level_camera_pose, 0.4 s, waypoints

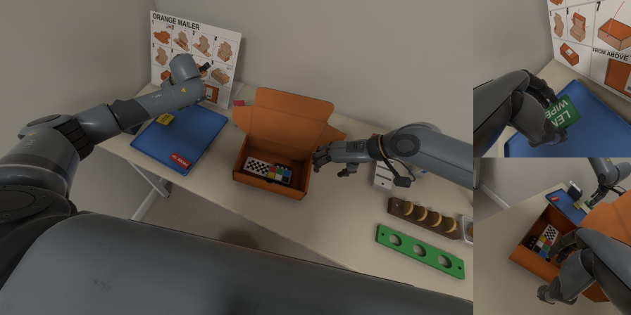R 283 537 263, 0 100 0, -93 0 36, 52, tips 16 13 124, 27 81 125, 6 82 125, -16 81 121. L -222 559 585, 0 100 1, 79 1 -62, 46, tips 17 -13 124, 26 -76 125, 6 -75 125, -13 -42 58. Base. Camera 671, 0 87 50, 100 0 0
R571634316500600500407500536052t500500500i500500500m500500500r500500500 L444640396500600501579501438046t500500500i500500500m500500500r500500500 B500500500

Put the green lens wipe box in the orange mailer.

L468638362500600501540501408031t501493500i500504499m500503499
